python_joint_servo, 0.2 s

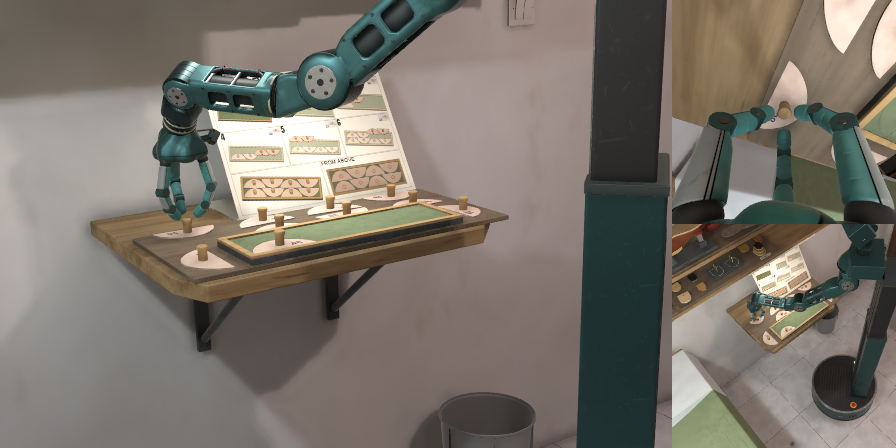R joints 3 43 52 -28 -66 -133, 651 -74 56, 0 0 -100, -70 71 0, 28, tips 0 -22 153, 20 11 153, -19 11 152. Torso joints 770. Base. Camera -154 1396 459, 32 -91 -26, -95 -32 -3
arm.servo_j([0.047, 0.751, 0.907, -0.492, -1.157, -2.316])
arm.gripper.move(0.028)
arm.move_thumb(0.000, -0.022, 0.153)
arm.move_index(0.020, 0.011, 0.153)
arm.move_middle(-0.019, 0.011, 0.152)
torso.move(0.770)
base.move(0.000, 0.000, 0.000)

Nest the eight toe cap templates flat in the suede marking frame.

arm.servo_j([0.047, 0.748, 0.886, -0.497, -1.136, -2.304])
arm.move_thumb(0.000, -0.023, 0.153)
arm.move_index(0.019, 0.011, 0.152)
